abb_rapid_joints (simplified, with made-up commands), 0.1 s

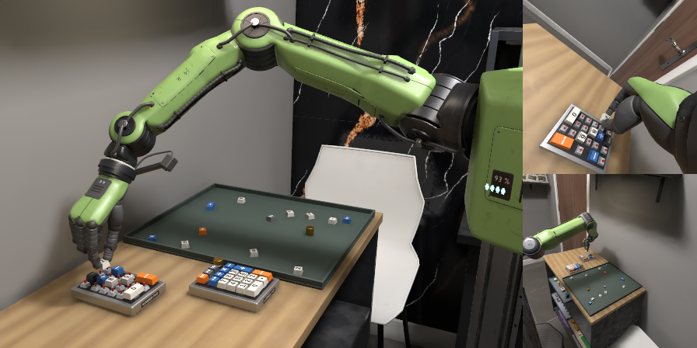R joints -46 123 78 27 102, 541 -480 85, 3 -4 -100, 91 43 1, 3, tips 15 33 125, 16 58 126, 7 44 67, -10 41 59. Torso joints 570. Base. Camera 830 326 500, -59 -75 -31, -79 62 1
MoveAbsJ [-45.8,122.9,77.8,27.4,101.8], v10, fine, tool0;
g_MoveTo 3.3;
Set_thumb [15.4,33.0,124.7];
Set_index [15.7,58.2,126.1];
Set_middle [6.8,44.3,66.9];
Set_ring [-9.9,41.3,59.2];
Set_torso [569.8];
Set_base [0.0,0.0,0.0];

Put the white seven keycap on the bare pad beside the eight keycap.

MoveAbsJ [-45.2,122.9,77.3,28.6,102.0], v200, fine, tool0;
g_MoveTo 0.0;
Set_thumb [16.1,41.1,122.6];
Set_index [16.9,50.1,123.7];
Set_middle [6.7,44.2,66.7];
Set_ring [-9.9,41.3,59.1];
Set_torso [542.0];
